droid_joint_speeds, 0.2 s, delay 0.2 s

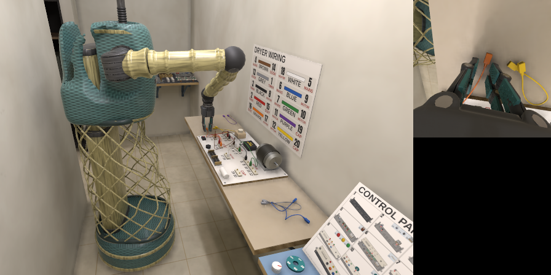R joints 97 2 55 111 84 59 9, 498 155 874, 1 -7 -100, 99 16 0, 26. Torso joints 795. Base. Camera 442 -1426 1589, 3 89 -45, 100 -2 3

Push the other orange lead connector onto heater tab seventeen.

[0.00, 0.00, 0.00, -0.01, 0.00, 0.00, -0.01, 0.77, 0.000, 0.000, 0.000, 0.00]
